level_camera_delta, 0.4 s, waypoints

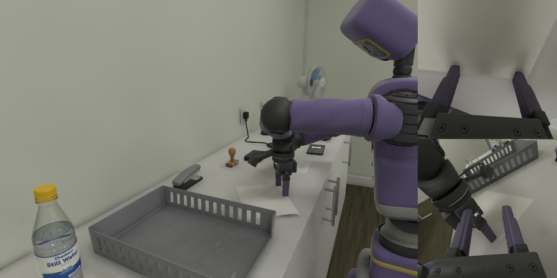R 217 283 909, -63 1 -78, -73 34 59, 37. L 219 372 811, 0 100 0, -3 0 100, 68. Camera 387, -1 24 97, 100 4 0

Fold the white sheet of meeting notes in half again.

R530493482522472551518 L503500504500468500500
